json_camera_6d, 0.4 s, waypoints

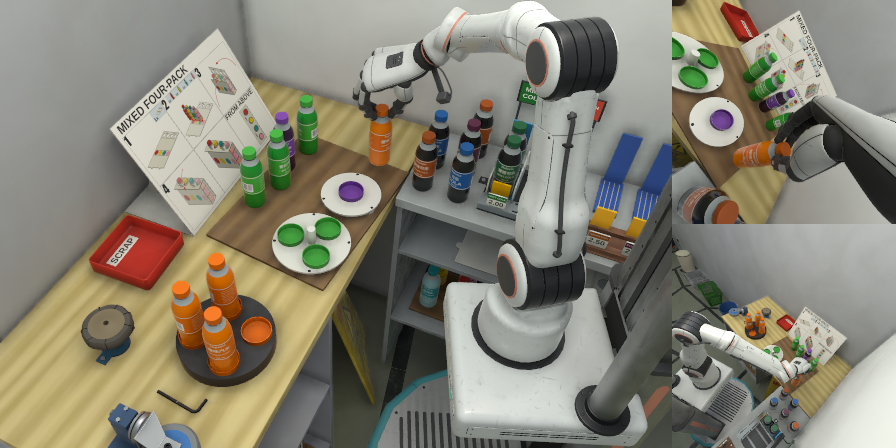R 109 -263 1479, 2 40 92, -99 -11 7, 21, tips 22 46 177, 34 88 178, 9 89 178, -14 58 82, -31 58 74. Camera 1125, 0 -67 -74
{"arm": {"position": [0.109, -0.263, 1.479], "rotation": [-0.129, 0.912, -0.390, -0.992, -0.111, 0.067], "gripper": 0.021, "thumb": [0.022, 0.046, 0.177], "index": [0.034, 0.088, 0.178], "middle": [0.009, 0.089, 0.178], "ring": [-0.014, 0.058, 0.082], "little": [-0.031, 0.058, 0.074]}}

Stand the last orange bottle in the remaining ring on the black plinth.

{"arm": {"position": [0.109, -0.267, 1.474], "rotation": [-0.129, 0.911, -0.391, -0.992, -0.111, 0.067], "gripper": 0.006, "thumb": [0.023, 0.073, 0.168], "index": [0.032, 0.076, 0.174], "middle": [0.009, 0.074, 0.172], "ring": [-0.014, 0.060, 0.080], "little": [-0.031, 0.059, 0.072]}}
